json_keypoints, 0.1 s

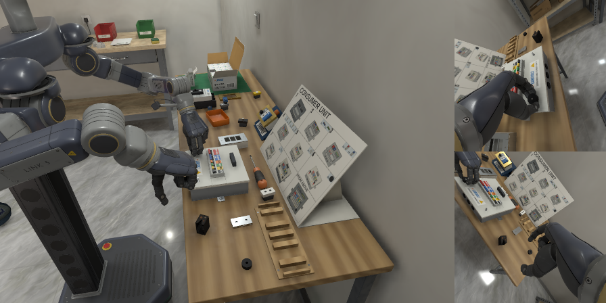R 399 -405 225, 0 0 -100, 91 42 0, 38, tips 11 9 124, 20 79 124, 6 46 63, -11 43 56, -22 42 51. L 445 -16 76, 1 0 -100, -36 93 -1, 18, tips 19 -30 124, 24 -64 126, 6 -63 125, -10 -43 56, -22 -42 51. Base. Camera 441 -902 656, 12 82 -56, 99 -16 -4
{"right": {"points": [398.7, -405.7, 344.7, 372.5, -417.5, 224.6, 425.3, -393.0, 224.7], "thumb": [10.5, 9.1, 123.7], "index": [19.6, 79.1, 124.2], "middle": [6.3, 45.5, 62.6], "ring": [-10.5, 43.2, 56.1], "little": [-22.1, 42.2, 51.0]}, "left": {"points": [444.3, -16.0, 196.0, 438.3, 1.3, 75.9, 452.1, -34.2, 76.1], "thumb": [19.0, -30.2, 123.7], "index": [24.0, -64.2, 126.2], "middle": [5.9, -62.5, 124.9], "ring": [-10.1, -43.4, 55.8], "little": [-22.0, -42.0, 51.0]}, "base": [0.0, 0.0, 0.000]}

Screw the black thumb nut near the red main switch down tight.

{"right": {"points": [398.4, -405.4, 344.7, 372.3, -417.3, 224.7, 425.0, -392.8, 224.8], "thumb": [10.4, 9.4, 123.6], "index": [19.6, 79.3, 124.4], "middle": [6.3, 45.6, 62.6], "ring": [-10.7, 43.5, 56.0], "little": [-21.7, 42.2, 51.0]}, "left": {"points": [443.0, -15.1, 195.6, 443.5, -4.2, 75.5, 443.4, -27.1, 75.6], "thumb": [11.5, -45.9, 117.8], "index": [22.1, -50.4, 121.9], "middle": [5.5, -55.2, 122.1], "ring": [-10.2, -43.7, 55.5], "little": [-21.3, -41.2, 50.8]}}
